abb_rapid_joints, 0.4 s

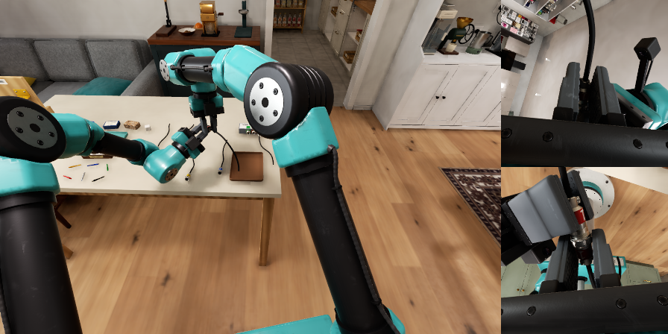R joints -28 51 65 -10 85 18, 667 14 270, -22 2 -97, 25 -97 -8, 19. L joints 1 47 98 122 69 -43, 703 33 247, 62 -74 26, 24 50 83, 14. Camera 50 -14 703, 69 -12 -71, -17 -99 0
T_ROB_R: MoveAbsJ [-28.2,50.6,64.8,-9.8,85.2,18.3], vmax, fine, tool0;
T_ROB_R: g_MoveTo 18.6;
T_ROB_L: MoveAbsJ [0.6,46.8,98.1,122.1,69.1,-43.4], vmax, fine, tool0;
T_ROB_L: g_MoveTo 13.7;

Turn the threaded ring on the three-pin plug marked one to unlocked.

T_ROB_R: MoveAbsJ [-32.3,52.1,69.5,-28.0,87.6,20.1], vmax, fine, tool0;
T_ROB_R: g_MoveTo 15.4;
T_ROB_L: MoveAbsJ [0.5,46.7,98.0,122.2,68.8,-43.3], vmax, fine, tool0;
T_ROB_L: g_MoveTo 0.3;
